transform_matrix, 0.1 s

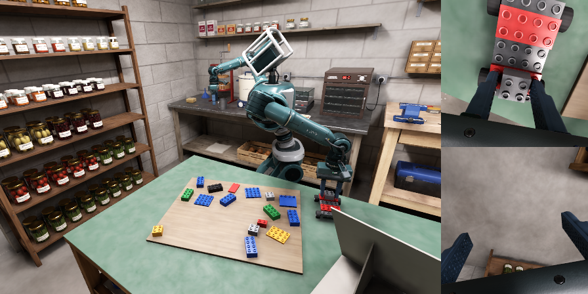R 396 -309 218, 0 0 -100, 0 100 0, 110. L -159 542 58, 1 -1 -100, 98 -18 1, 41. Base. Camera 136 1304 597, 13 -90 -41, -99 -13 -5
right matrix: -1.000 0.000 0.000 0.396 0.000 1.000 0.001 -0.309 0.000 0.001 -1.000 0.218; gripper: 0.110
left matrix: 0.177 0.984 0.008 -0.159 0.984 -0.177 -0.009 0.542 -0.008 0.010 -1.000 0.058; gripper: 0.041
base: 0.000 0.000 0.000

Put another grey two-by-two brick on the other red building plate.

right matrix: -1.000 0.000 0.000 0.396 0.000 1.000 0.000 -0.308 0.000 0.000 -1.000 0.218
left matrix: 0.177 0.984 0.008 -0.159 0.984 -0.177 -0.010 0.542 -0.008 0.009 -1.000 0.066
